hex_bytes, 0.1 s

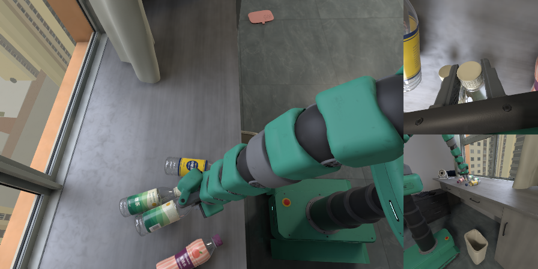R -55 714 120, -36 93 -2, 39 13 -91, 30. Camera 1576, -5 90 43, 100 5 0

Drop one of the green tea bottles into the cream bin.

80E7CE769800800800D0E
